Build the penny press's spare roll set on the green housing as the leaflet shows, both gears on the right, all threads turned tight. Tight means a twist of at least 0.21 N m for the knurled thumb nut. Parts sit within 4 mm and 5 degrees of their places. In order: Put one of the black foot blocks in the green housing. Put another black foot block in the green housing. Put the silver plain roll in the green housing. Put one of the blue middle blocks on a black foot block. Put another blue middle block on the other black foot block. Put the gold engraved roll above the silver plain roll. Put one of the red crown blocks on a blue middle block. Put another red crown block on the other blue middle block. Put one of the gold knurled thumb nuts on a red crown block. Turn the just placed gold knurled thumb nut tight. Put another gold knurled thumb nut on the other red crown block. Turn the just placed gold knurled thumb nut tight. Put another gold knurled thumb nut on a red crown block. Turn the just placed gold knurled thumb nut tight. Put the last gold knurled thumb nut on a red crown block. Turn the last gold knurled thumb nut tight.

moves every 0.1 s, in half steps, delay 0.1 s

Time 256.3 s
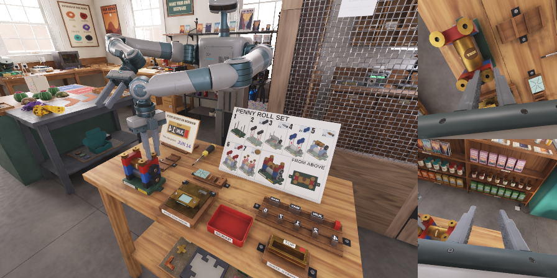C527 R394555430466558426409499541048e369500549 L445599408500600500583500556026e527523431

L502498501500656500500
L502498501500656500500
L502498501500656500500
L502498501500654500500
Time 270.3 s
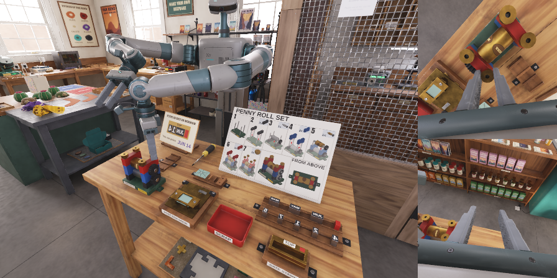C527 R394555430466558426409499541048e369501549 L445600408500600500478500598025e527524431

L502496501501652503500
L502496501501630503500
L502496501502606501500
L502496501500586500500
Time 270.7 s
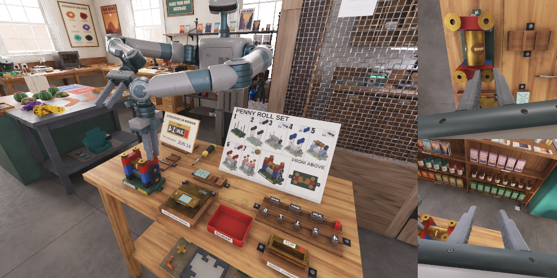C527 R394555430466558426409499541048e369501549 L445600408500600500553500585025e527524431

L502496501500578500500
L502496501500574500500
L502496501500572500500
L502496501502572501500
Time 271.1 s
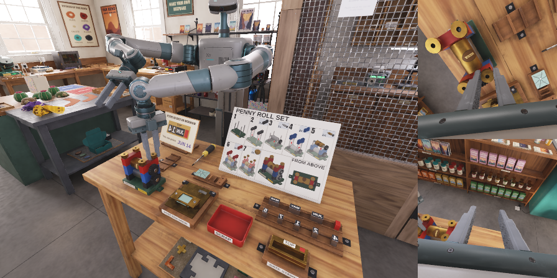C527 R394555430466558426409499541048e369501549 L445600408500600500583500555025e527524431

L502496501502572501500
L502496501500572500500
L502496501500572500500
L502496501500572500500
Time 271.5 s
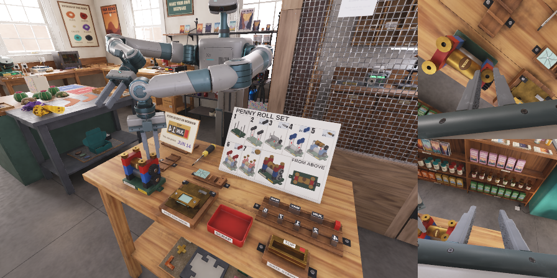C527 R394555430466558426409499541048e369501549 L445600408500600501598500520025e527524431

L502496501500572500500
L502496501500572500500
L502496501500574500500
L502496501499574502500
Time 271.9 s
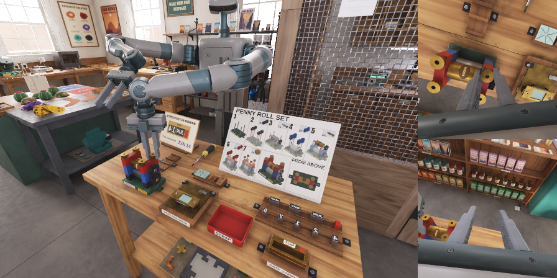C527 R394555430466558426409499541048e369501549 L445600408500600501598500482026e527524431

L502496501499572502500
L503498503500494500500
hold
hold
